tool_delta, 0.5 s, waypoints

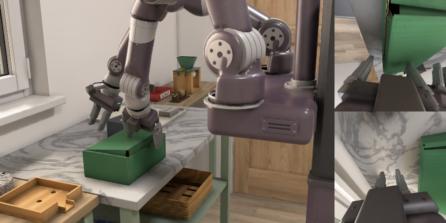R -249 392 1312, -41 91 8, 80 40 -44, 30. L -80 398 1178, 5 85 53, -86 -23 45, 92. Base. Camera 503, -1 26 97, 100 2 0

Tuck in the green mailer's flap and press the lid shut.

R642528436561506506500 L506495509501500499499 B500500500
